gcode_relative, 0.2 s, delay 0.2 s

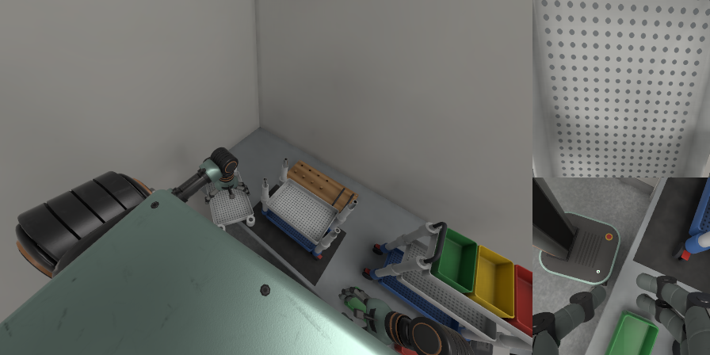R 231 -168 165, -1 42 -91, 94 32 14, 30, tips 0 -24 145, 12 23 146, -12 23 147. L 334 384 142, -10 7 -99, -80 59 13, 126, tips 0 88 136, 12 -88 137, -12 -88 137. Base. Head 33 55. Camera 112 41 828, 48 31 -82, 55 -84 0

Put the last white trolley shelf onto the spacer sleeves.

T1 G91 G1 X-0.2 Y-0.3 Z0.0 A0.0 B0.0 C0.0 S29.7
T2 G91 G1 X-0.2 Y-0.3 Z0.2
T2 M100 (thumb) 0.0 1.0 -0.3
T2 M100 (index) 0.0 1.5 0.1
T2 M100 (middle) 0.0 1.6 0.1
M100 (base) -11.3 -61.1 2.7
